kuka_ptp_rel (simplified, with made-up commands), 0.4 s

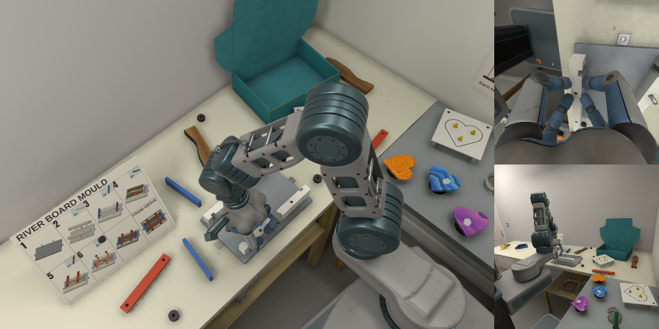R joints -6 -30 17 129 5 51 70, 417 131 69, -21 -22 -95, 79 -62 -3, 26, tips 0 -23 155, 23 0 155, 0 22 155, -21 0 154. Torso joints 523. Base. Camera 67 436 1049, 44 -34 -83, -62 -78 -1

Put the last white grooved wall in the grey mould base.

PTP_REL {A1 0.00, A2 0.11, A3 1.53, A4 0.34, A5 -0.16, A6 -1.87, A7 0.13}
GRIP(11.4)
